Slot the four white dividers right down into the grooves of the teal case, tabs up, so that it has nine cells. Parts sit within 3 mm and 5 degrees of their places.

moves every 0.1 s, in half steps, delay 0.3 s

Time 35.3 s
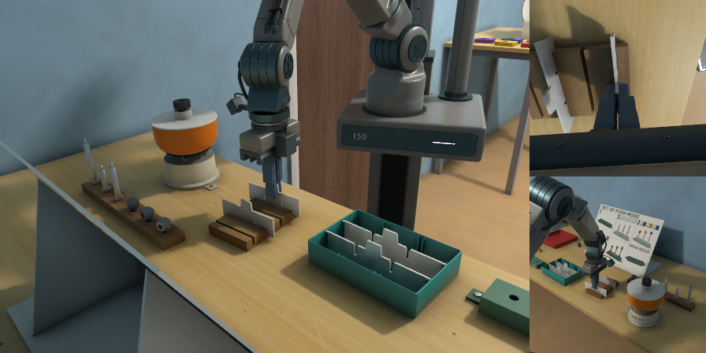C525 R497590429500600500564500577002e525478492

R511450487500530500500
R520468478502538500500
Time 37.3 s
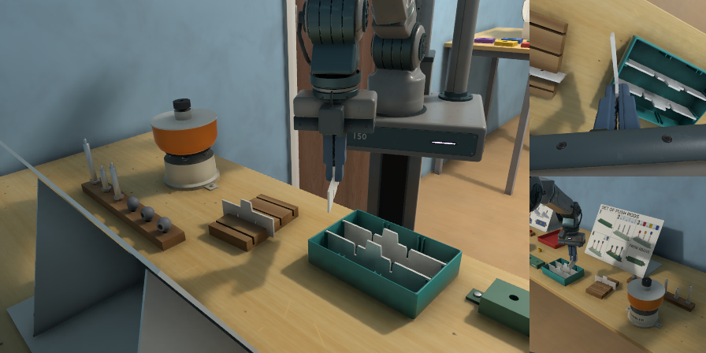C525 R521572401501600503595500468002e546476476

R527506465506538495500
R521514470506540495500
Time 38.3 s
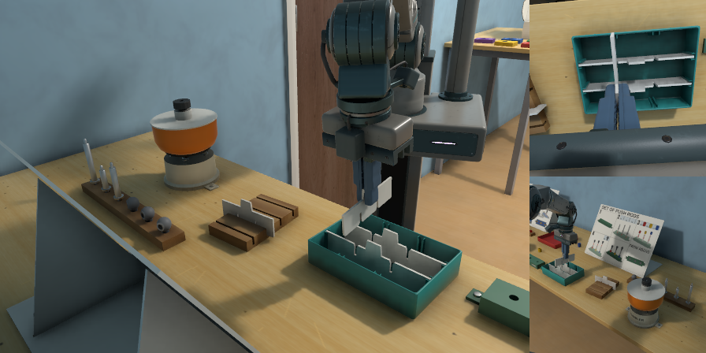C525 R530575390509599509569500428002e550486463

R498520502
R498538502500502500500
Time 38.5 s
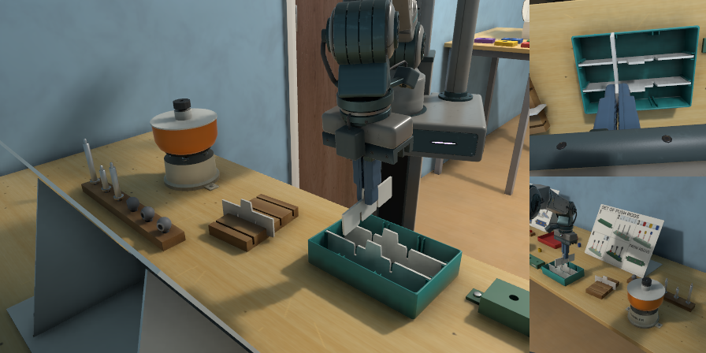C525 R531575390509599508569500428002e551486463

R498542502
R498534500
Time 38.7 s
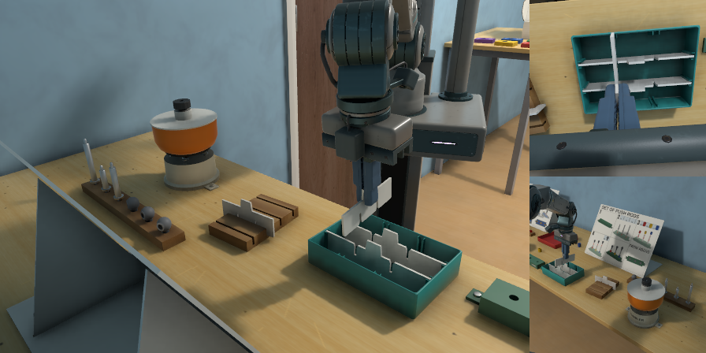C525 R530576390509599508569500428002e550486463

R496524498
R493520495
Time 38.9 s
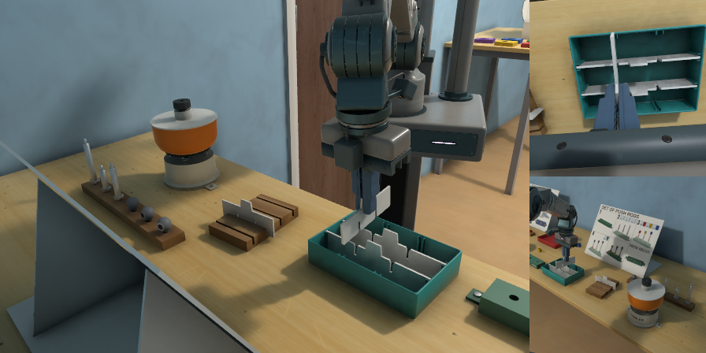C525 R530580390509599508569500427002e550487463

R496518496498500502500
R500520500495500507500
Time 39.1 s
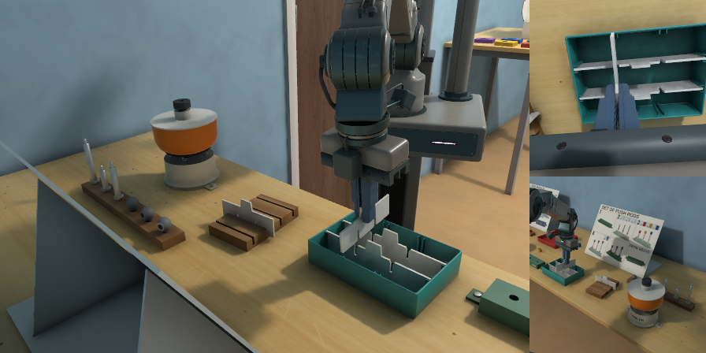C525 R530583390509599508569500427002e550488462

R502530502489500511500
R504536504485500513500e511484509
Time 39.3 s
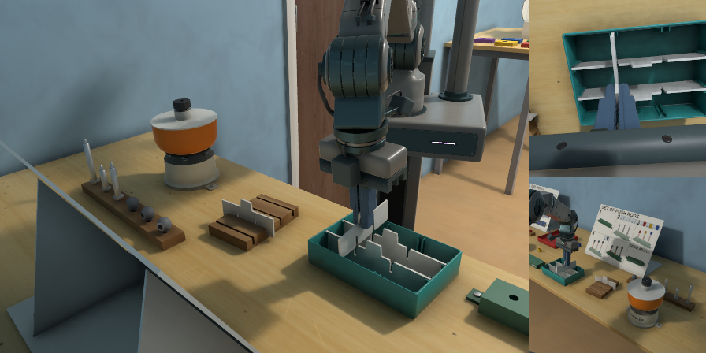C525 R529585389509599508569500427002e549490461

R502536504489500511500e507492505
R500528502
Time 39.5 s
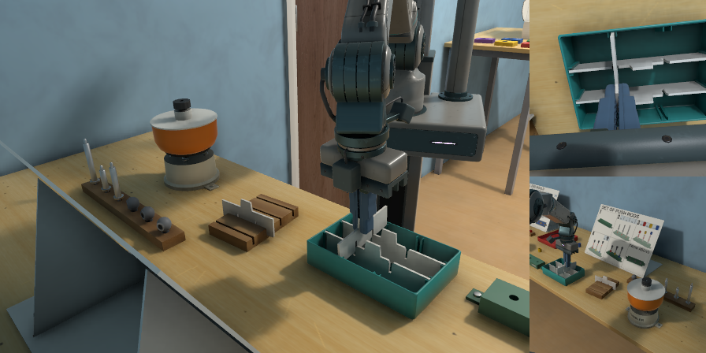C525 R530587389506600506569500427002e550490461

R500516500
hold
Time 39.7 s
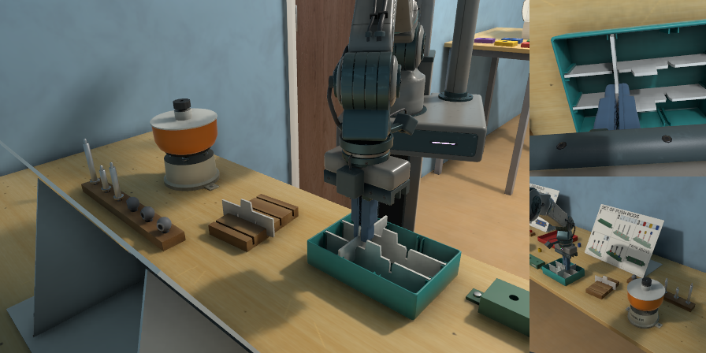C525 R530591390501600500569499428002e551488462

hold
R500506500502500500519
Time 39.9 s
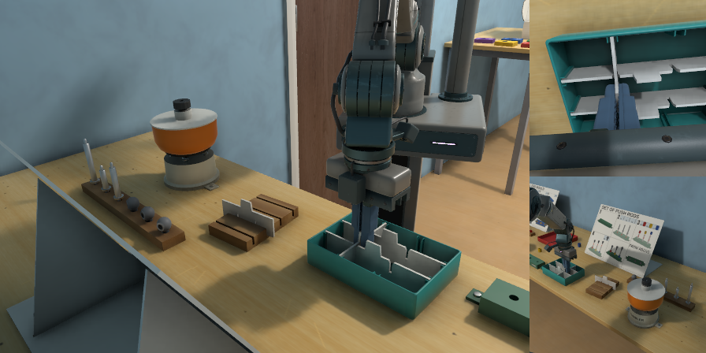C525 R530594390500600500569500427002e551488462

hold
hold
hold
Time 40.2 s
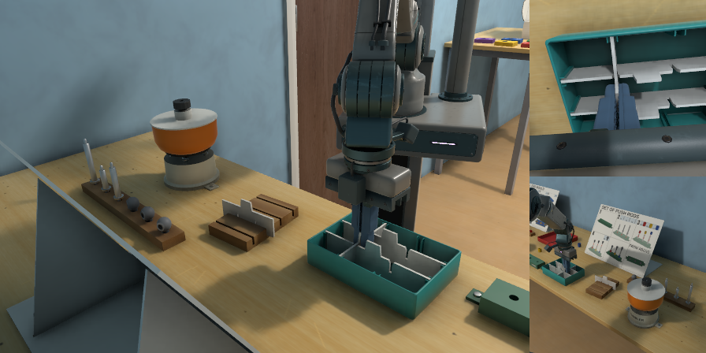C525 R530594390500600500569500427002e551488462

R500484500
R500462500
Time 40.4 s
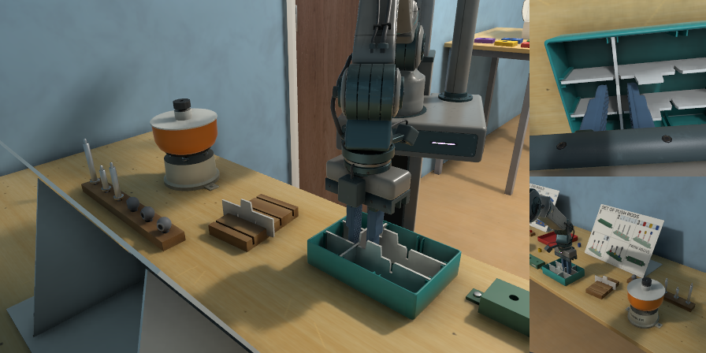C525 R530595390500600501569500427021e551489461

R500446500498506500500
R498442502500516500500
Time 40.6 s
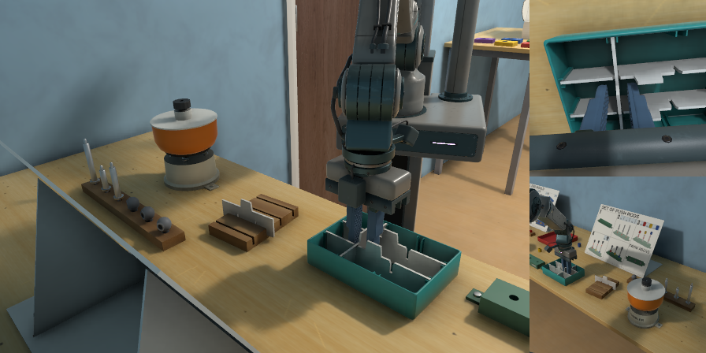C525 R530594390500600500569500427021e551489461

R494444505500526500500
R488448505500534500500
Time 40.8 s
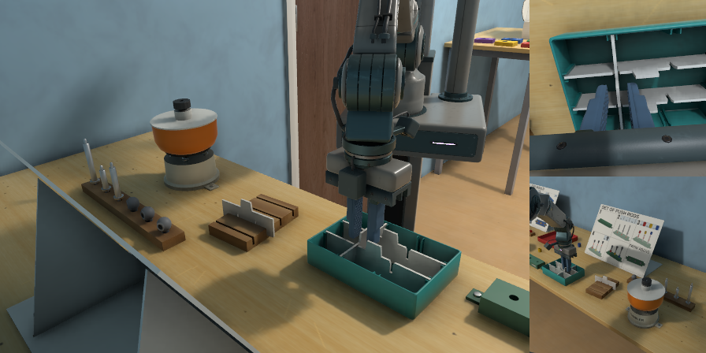C525 R530590390500600500569500427021e551487462

R481454512500538500500
R469462517500538500500
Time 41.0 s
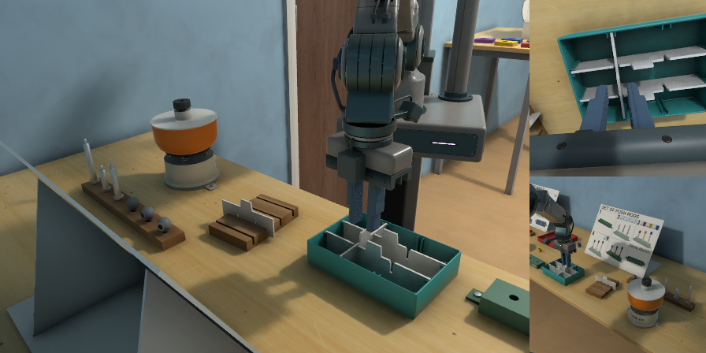C525 R530584390500600500564500423021e553485464

R462474522500538498500
R456484524500538498500
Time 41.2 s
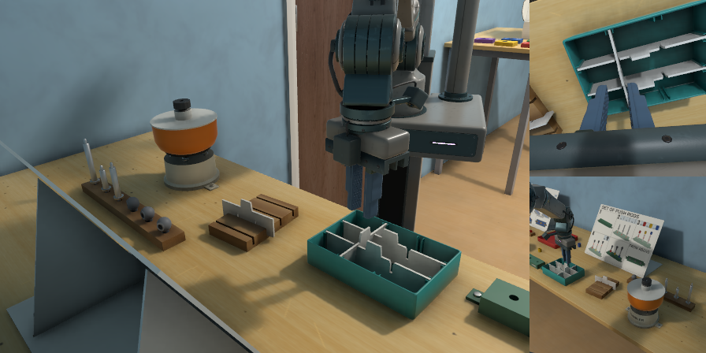C525 R528579391500600500553500415021e554482466

R456492524500540500500
R454496526500540500500
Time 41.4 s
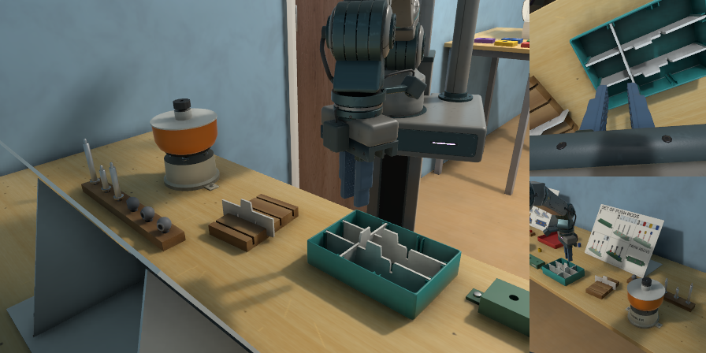C525 R525575392500600500541500409021e554481467

R454498526500538500500
R452500527500538500500
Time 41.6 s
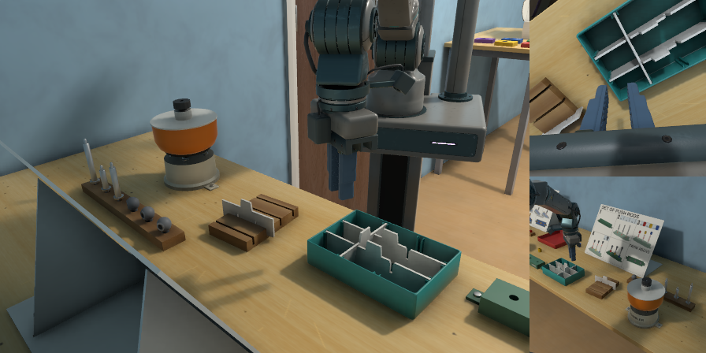C525 R521574395500600500528500404021e553480469

R454502526500538500500
R454500526500538500500
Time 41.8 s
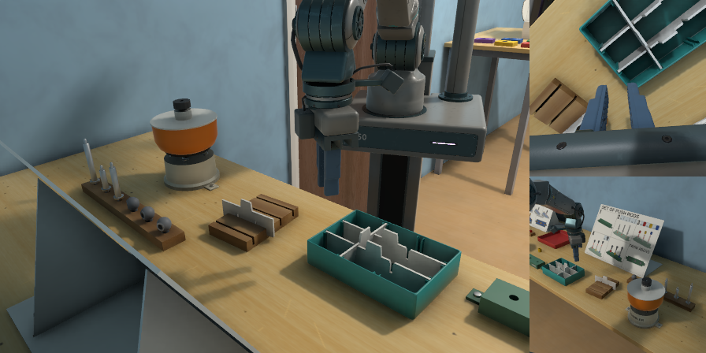C525 R517574397500600500518500402021e552479469

R454500526500538500500
R454500526500538500500
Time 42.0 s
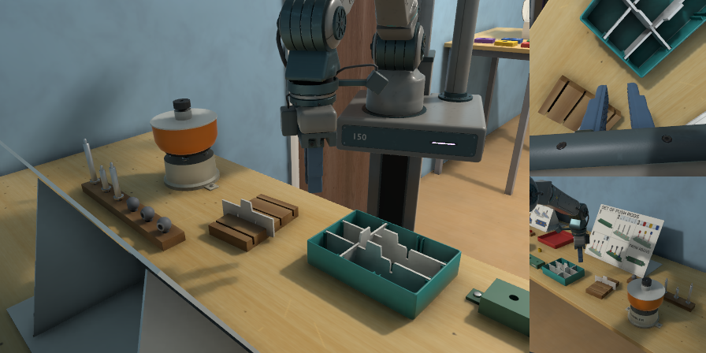C525 R511574400500600500501500400021e551479470

R454500526500538500500
R454500526500538500500
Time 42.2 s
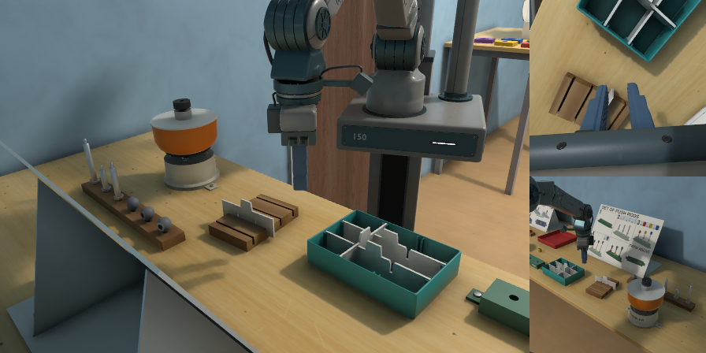C525 R506574403500600500487500401021e550479471

R454502526500538500500
R454504526500538500500
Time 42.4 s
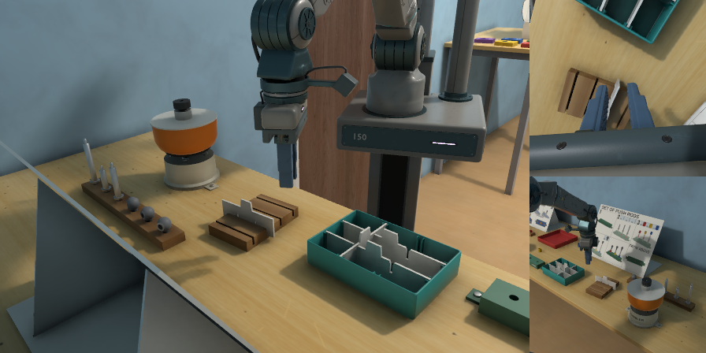C525 R502574406500600500474500403021e549479471

R456508524500538500500
R462516522500536500500
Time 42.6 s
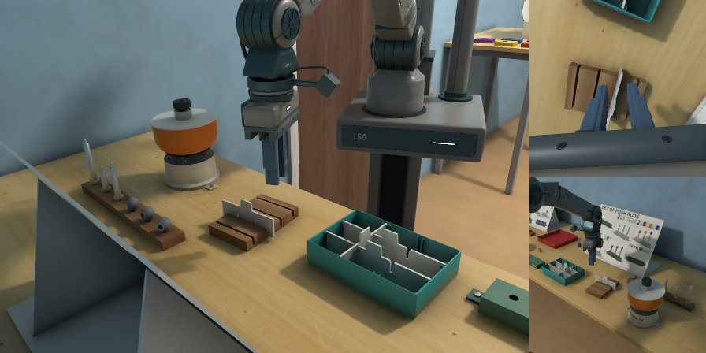C525 R497574408500600500461500408021e547479472

R473516517500528500500
R487510507
